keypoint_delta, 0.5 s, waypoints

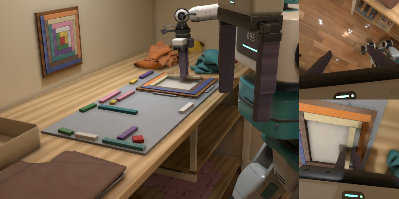R 145 464 1654, 5 100 -3, 45 1 89, 20. L 144 206 585, 0 100 0, -19 0 98, 128. Base. Camera 507, -1 33 94, 100 2 0

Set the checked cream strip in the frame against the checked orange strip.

R506512497481500493495500519 L501501499 B500500500
